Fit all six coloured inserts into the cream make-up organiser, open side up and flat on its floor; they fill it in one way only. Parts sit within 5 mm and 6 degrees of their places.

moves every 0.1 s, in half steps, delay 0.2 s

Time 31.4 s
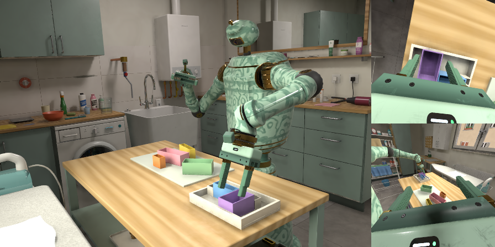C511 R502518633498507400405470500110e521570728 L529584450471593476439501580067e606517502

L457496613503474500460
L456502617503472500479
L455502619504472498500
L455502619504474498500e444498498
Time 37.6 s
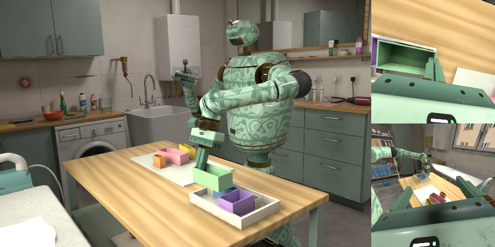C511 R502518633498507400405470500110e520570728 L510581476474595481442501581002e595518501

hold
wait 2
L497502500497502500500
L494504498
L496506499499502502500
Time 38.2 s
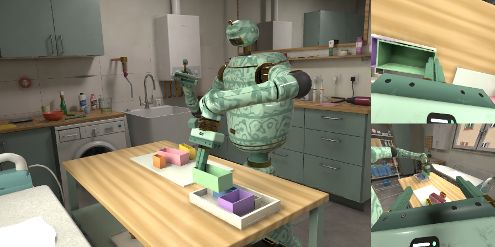C511 R502518633498507400405470500110e520570728 L509582476474595480442501581002e594518501

L498508499e500494500
L503512500
L502514501
L503518500
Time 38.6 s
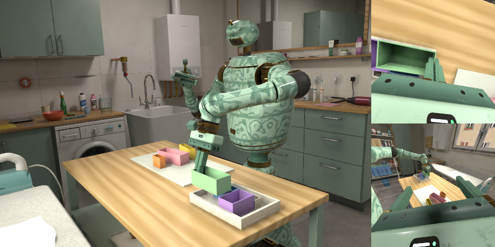C511 R502518633498507400405470500110e520571728 L509584475473594480443501582002e594518501

L501516498
L501516498
L502516501
L504512501
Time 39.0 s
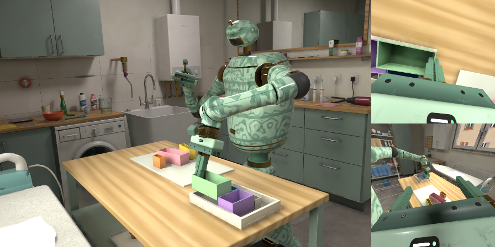C511 R501518633498507400405470500110e520571728 L509588475473594480443501582002e593519502

L504506501
L504508501
L503514500
L500522500
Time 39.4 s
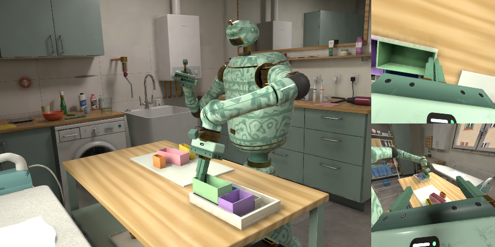C511 R502518633498507400405470500110e520571728 L510590475473594480443501582002e593519502

L499526502
L499520502
L500512500
L500506500
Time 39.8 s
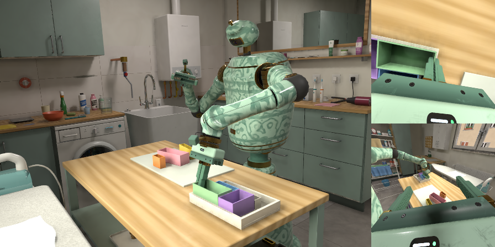C511 R501518633498507400405470500110e520571728 L509595475473594480443501582002e592521502

hold
L500502500
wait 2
L500502500500500500513
hold
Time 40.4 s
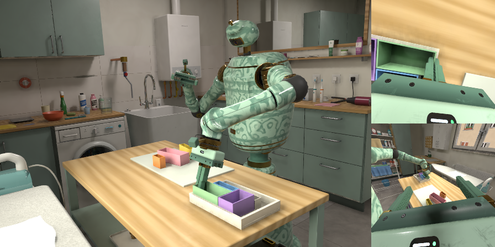C511 R502518633498507400405470500110e520571728 L509596475473594480443501582002e592521502

hold
hold
L502492501
L503480500
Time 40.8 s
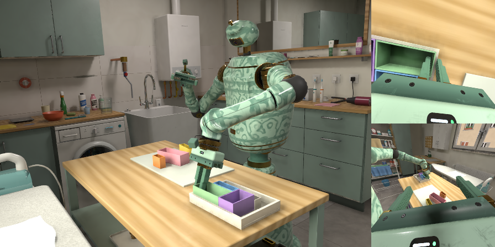C511 R501518633498507400405470500110e520571728 L509596475473594480443501582015e592521502

L500460503
L498436506
L488430526
L476442555
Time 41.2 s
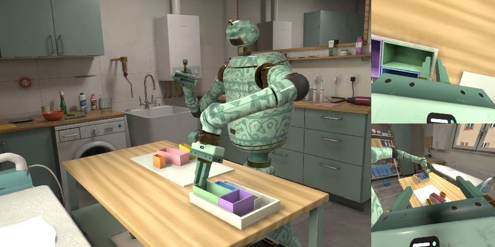C511 R501518633498507400405470500110e520571728 L509588476473594480443501582015e593519502

L460464585500500500540
L448486604500498500540
L441498616500498500540
L442502619500498500519e433498512
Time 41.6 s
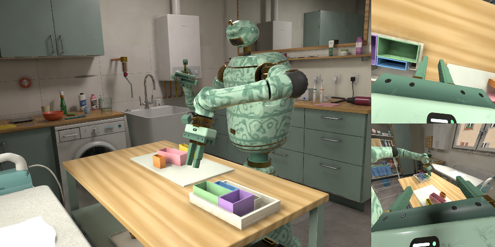C511 R502518633498507400405470500110e520571728 L501580492473594480442501582055e589517502

L443502620e427496517
L443500618
L443502620
L443502620500498500500
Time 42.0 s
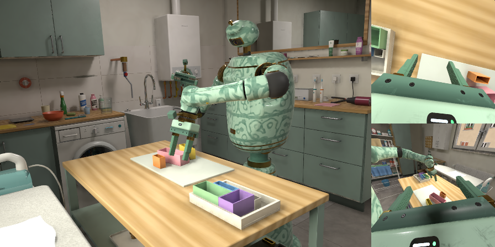C511 R502518633498507400405470500110e520570728 L489580517473594479441501581074e573517506

L443502618
L444502616
L450504605500500503500
L459508587
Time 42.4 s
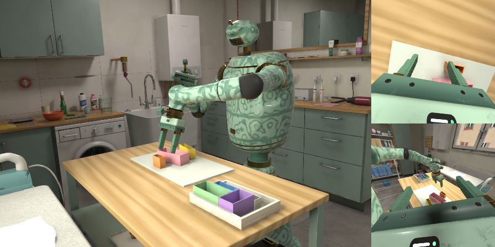C511 R501518633498507400405470500110e520570728 L477581543473594479441501580074e553518516

L474514558
L487518527500500500500
L497518508
L500514500
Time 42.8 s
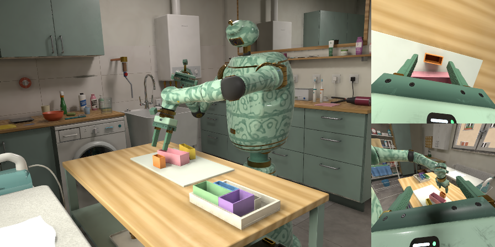C511 R501518633498507400405470500110e520570728 L471584556472594478440501580074e544521524

L501508498
hold
L502500501
hold
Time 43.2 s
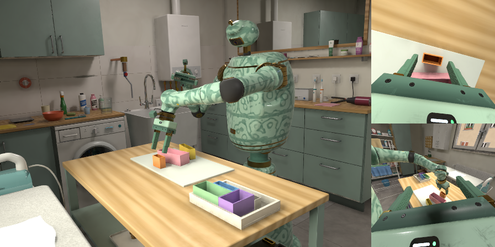C511 R501518633498507400405470500110e520570728 L471586556472594478440501580074e544522524

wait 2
L500506497
L498516496500498500500
L497526498
L498530499
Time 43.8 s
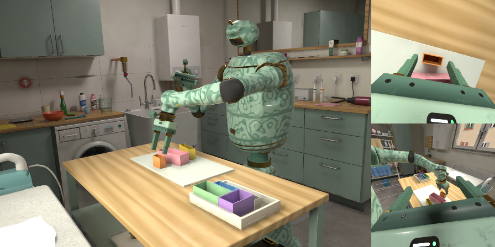C511 R502518633498507400405470500110e520570728 L471588556472594478440501580074e544523525

L500528500
L500522500
L500512500
hold
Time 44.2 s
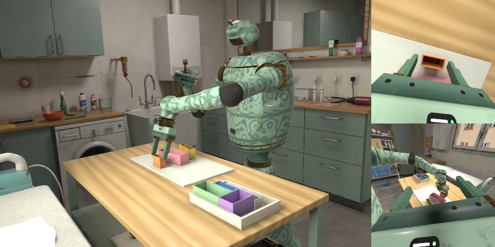C511 R501518633498507400405470500110e520570728 L470594556473594478440501580074e543526526

hold
L502500501500500500471
hold
hold
hold
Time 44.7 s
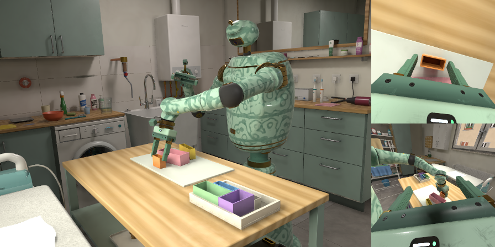C511 R501518633498507400405470500110e520570728 L470594556472594478440501580056e543527526

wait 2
L501486498
L501468498
L500442500
L504424498
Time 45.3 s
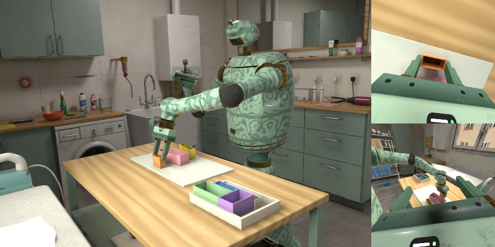C511 R501518633498507400405470500110e520570728 L470593555472594478440501580055e543525525

L519420482
L538432461
L562458432
L579482409
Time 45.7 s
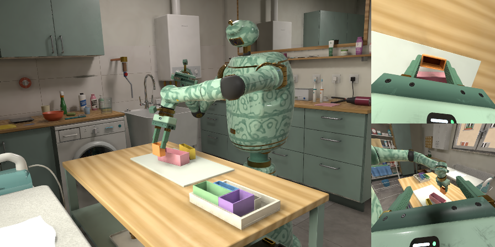C511 R501518633498507400405470500110e520570728 L473578553472593478440501580055e548516520

L588496398
L590500398500502500500e618492444
L592500399
L593500398
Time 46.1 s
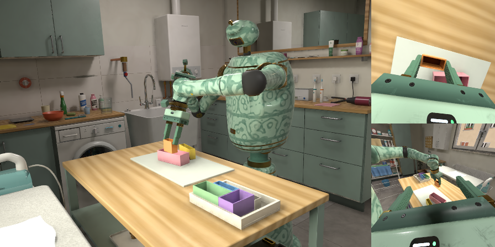C511 R501518633498507400405470500110e521570728 L489574534472594479440500580055e570515507

L590500398
L590500398
L589498400
L591498401498500499500
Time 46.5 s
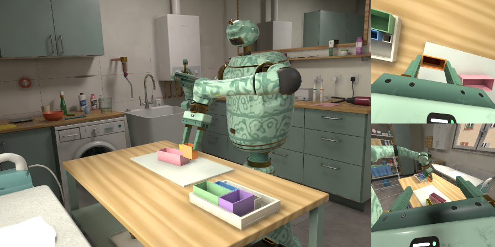C511 R502518633498507400405470500110e521570728 L508574512472594479441500581055e596515501

L589498400
L590498398
L589500400
L589500400e568504519
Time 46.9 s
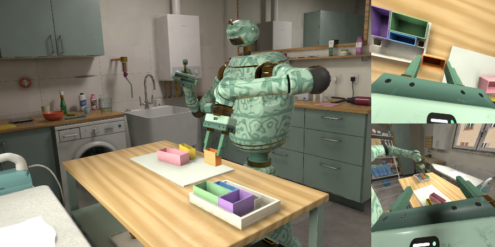C511 R502518633498507400405470500110e521570728 L527574490472594479441501581055e617515503

L589498400e555508517
L586498404e544504518
L574500416e529500512
L561506433497502500500e520506507
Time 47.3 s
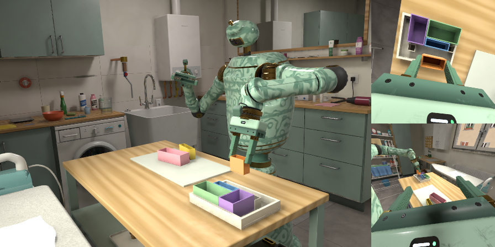C511 R501518633498507400405470500110e520570728 L545574468472594479441500581055e629516507

L536516460e509504504
L515522484500500500500
L502518497
L500510500
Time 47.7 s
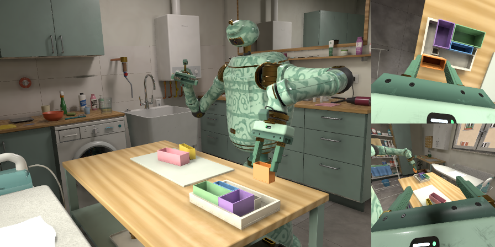C511 R502518633498507400405470500110e521570728 L556576456472594479442501581055e632516508

L502504501
L502502501
hold
L500500500
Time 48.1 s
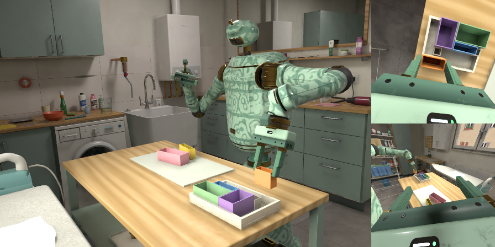C511 R502518633498507400405470500110e521570728 L556578456472594479441501581055e631516508

hold
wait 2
L499502502
L498506503500500497500
L499516502
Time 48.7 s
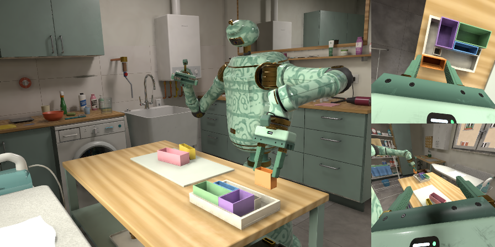C511 R502518633498507400405470500110e521570728 L556579456472594479441501581055e631516508

L499524502
L500528500
L500528500
L502522501
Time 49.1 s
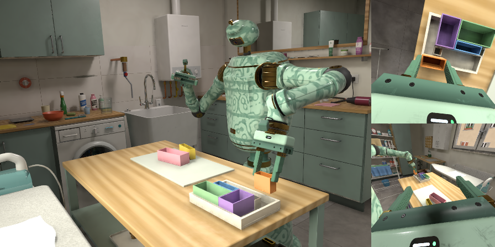C511 R502518633498507400405470500110e521570728 L556583456474594479441502581055e630516508

L500514500
L497510500
L494508501
L496510502
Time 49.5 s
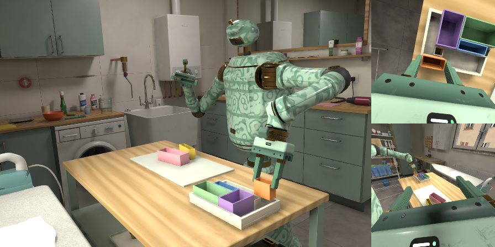C511 R502518633498507400405470500110e521570728 L556587456473594479441502581055e629516507

L500514500
L501522498
L504526498
L503520500
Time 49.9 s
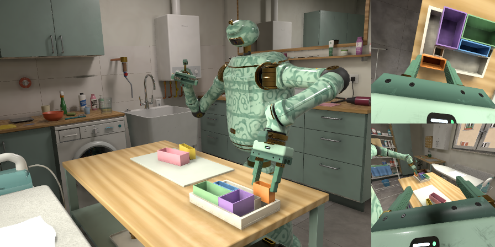C511 R502518633498507400405470500110e521570728 L555591456473594479441502581055e628516507

L503512500
L500506500
L500504500
hold
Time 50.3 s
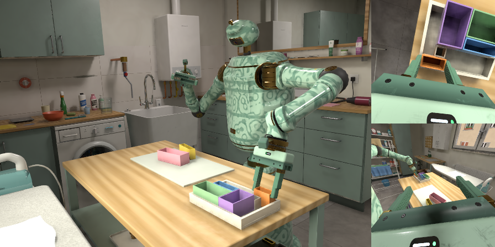C511 R502518633498507400405470500110e521570728 L556594456473594479442501581055e627517506

hold
hold
L500504500500498500511
hold
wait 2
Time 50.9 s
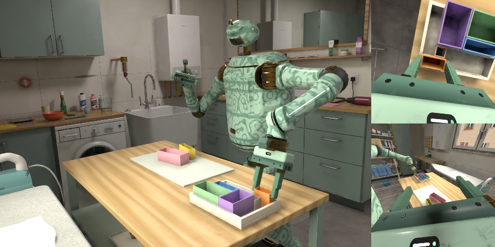C511 R502518633498507400405470500110e521570728 L556594456473594479441501581066e627517506

L502492501
L502480501
L499460504500502500500
L496440509500504500500
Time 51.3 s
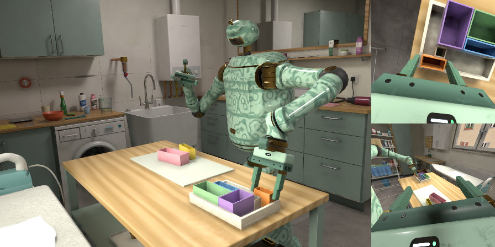C511 R502518633498507400405470500110e521570728 L556594456473594479441501581066e627516507

L480436530500510500500e516502505
L456452557500522500500
L437472583501532498460
L425488599501538498460
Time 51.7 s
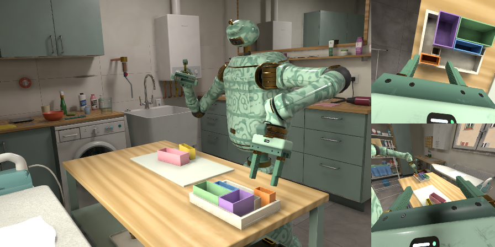C511 R502518633498507400405470500110e521570728 L553582461472594480445501584066e630516508

L422498606500538500460
L420502608500540500488
L420500608503540500500
L421500606503540500500
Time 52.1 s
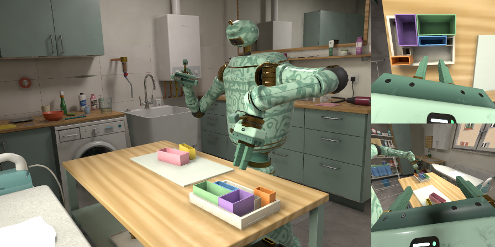C511 R502518633498507400405470500110e520570728 L537580482468594488470502595016e623515505

L422500609503540500500
L423500607500540500500
L423500607500540500500e416496488
L423500607500540500500
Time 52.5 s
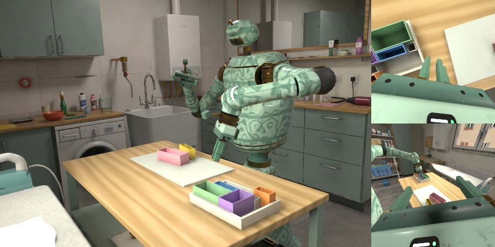C511 R502518633498507400405470500110e520570728 L520580505467594499499501600016e608516502

L421498606502540501500
L424502606503540500500
L423500607501540498500
L424500606500540500500
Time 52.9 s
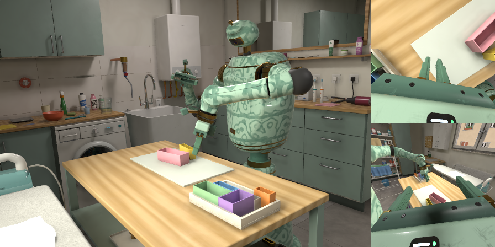C511 R501518633498507400405470500110e520570728 L504580528469595509528500596016e587515502

L424500606502540501500
L426498604502538501500
L434502593500534500500e408498545
L449508574500528500500
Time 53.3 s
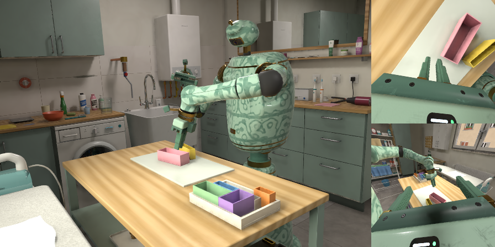C511 R501518633498507400405470500110e520570728 L488581550474595518555500583016e564516509

L466512547500518503500
L483518522500508503500
L496518505
L500514500
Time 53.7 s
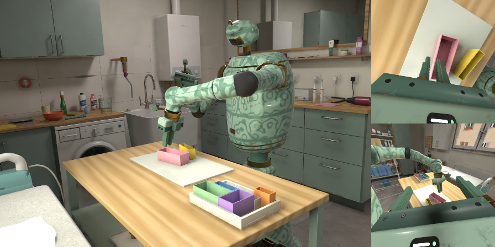C511 R501518633498507400405470500110e520570728 L478583564477595522569500572016e553517516

L501506498
L501502498
hold
L500500500
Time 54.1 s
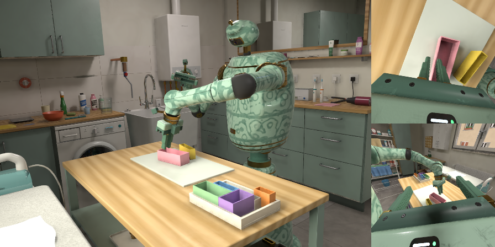C511 R501518633498507400405470500110e521570728 L478586565477595522569500572016e553518516

L500500500
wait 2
L506504505
L510512507
L510522507
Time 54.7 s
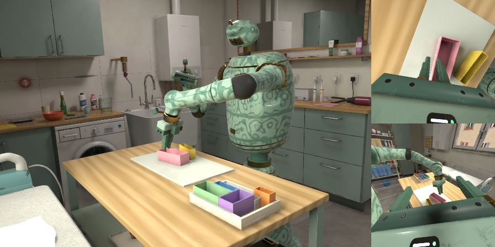C511 R501518633498507400405470500110e521570728 L478586565477595522569500572016e553518516

L507530508
L504532505500502500500
L502530501
L501526498
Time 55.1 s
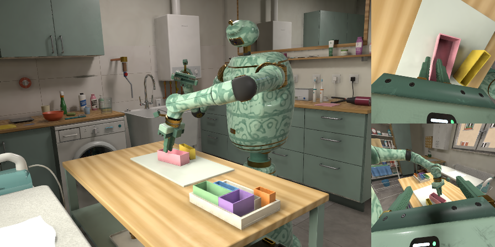C511 R501518633498507400405470500110e520570728 L480591566477595522569500572016e553521517

L500520500
L502512501
hold
hold
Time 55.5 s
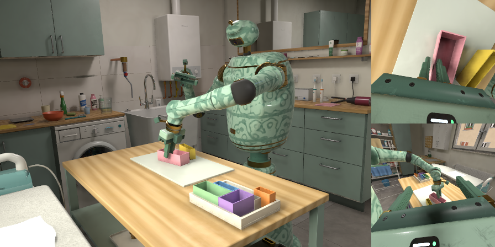C511 R501518633498507400405470500110e520570728 L480596566477595523570500572016e552524517

L500498500500500500484
hold
hold
hold
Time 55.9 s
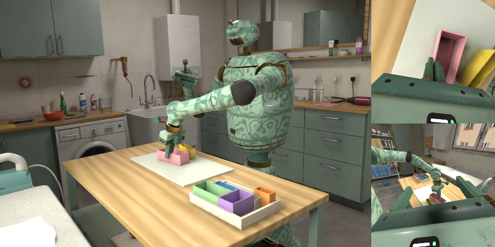C511 R501518633498507400405470500110e521570728 L480597566477595522570500572002e552524517

hold
hold
L502486501
L502470501
L503446500
